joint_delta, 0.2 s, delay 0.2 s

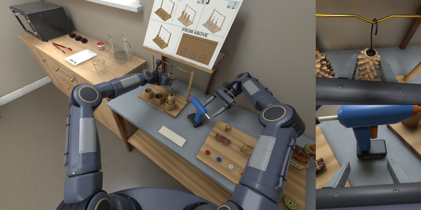R joints 22 64 22 39 -1 103 -122, 571 -239 67, -34 65 -68, 88 47 1, 74. L joints 8 65 35 59 -5 15 -53, 767 -13 130, 65 -63 -42, -70 -71 0, 40. Torso joints 392. Base. Camera 53 6 650, 67 6 -74, 9 -100 0

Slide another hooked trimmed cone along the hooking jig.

L499500499500500500500522 B500500500
